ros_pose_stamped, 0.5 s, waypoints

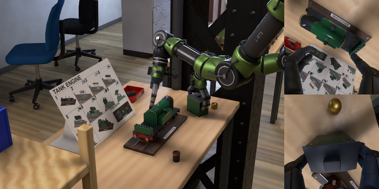R 529 -218 901, -1 0 -100, -89 45 0, 84, tips 0 -51 145, 12 51 147, -12 51 146. L 616 77 1051, 27 -14 -95, -36 90 -23, 100, tips 0 59 145, 12 -58 146, -12 -58 146. Base. Camera -82 1416 1756, 44 -79 -42, -88 -48 -2
right_pose: {position: {x: 0.5288, y: -0.2181, z: 0.9014}, orientation: {x: 0.522, y: -0.853, z: -0.001, w: 0.002}}
right_gripper: {position: 0.0842}
right_thumb: {thumb_x: 0.0000, thumb_y: -0.0505, thumb_z: 0.1451}
right_index: {index_x: 0.0115, index_y: 0.0508, index_z: 0.1468}
right_middle: {middle_x: -0.0115, middle_y: 0.0507, middle_z: 0.1464}
left_pose: {position: {x: 0.6157, y: 0.0769, z: 1.0508}, orientation: {x: -0.199, y: 0.968, z: -0.097, w: 0.117}}
left_gripper: {position: 0.0996}
left_thumb: {thumb_x: 0.0000, thumb_y: 0.0590, thumb_z: 0.1454}
left_index: {index_x: 0.0115, index_y: -0.0576, index_z: 0.1462}
left_middle: {middle_x: -0.0115, middle_y: -0.0577, middle_z: 0.1461}
base: {forward: 0.0000, left: 0.0000, turn_left: 0.000}

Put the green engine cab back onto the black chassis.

right_pose: {position: {x: 0.5369, y: -0.1836, z: 1.0082}, orientation: {x: 0.523, y: -0.853, z: 0.003, w: -0.001}}
right_gripper: {position: 0.0700}
right_thumb: {thumb_x: 0.0000, thumb_y: -0.0302, thumb_z: 0.1439}
right_index: {index_x: 0.0115, index_y: 0.0350, index_z: 0.1463}
right_middle: {middle_x: -0.0115, middle_y: 0.0319, middle_z: 0.1458}
left_pose: {position: {x: 0.6353, y: 0.0945, z: 1.0520}, orientation: {x: -0.634, y: 0.722, z: -0.222, w: 0.166}}
left_gripper: {position: 0.0995}
left_thumb: {thumb_x: 0.0000, thumb_y: 0.0586, thumb_z: 0.1453}
left_index: {index_x: 0.0115, index_y: -0.0579, index_z: 0.1461}
left_middle: {middle_x: -0.0115, middle_y: -0.0580, middle_z: 0.1461}
base: {forward: 0.0006, left: -0.0001, turn_left: 0.000}
